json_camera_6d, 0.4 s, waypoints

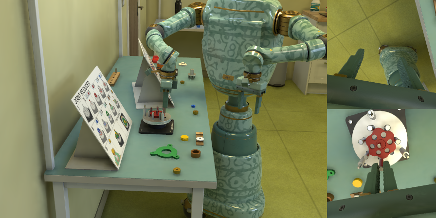R 8 -22 1668, -7 92 38, 6 -37 93, 9. L 343 -3 1552, -2 93 38, -73 -27 63, 66. Base. Camera 1538, 2 -93 -37
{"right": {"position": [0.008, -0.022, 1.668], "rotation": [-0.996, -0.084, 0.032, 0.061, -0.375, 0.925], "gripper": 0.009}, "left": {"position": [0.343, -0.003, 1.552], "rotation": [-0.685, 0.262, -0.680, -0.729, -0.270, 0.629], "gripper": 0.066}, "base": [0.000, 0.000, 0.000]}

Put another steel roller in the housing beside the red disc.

{"right": {"position": [0.009, -0.014, 1.666], "rotation": [-0.996, -0.081, 0.023, 0.052, -0.375, 0.926], "gripper": 0.000}, "left": {"position": [0.344, -0.003, 1.552], "rotation": [-0.691, 0.267, -0.672, -0.722, -0.272, 0.636], "gripper": 0.066}, "base": [0.000, 0.000, 0.000]}
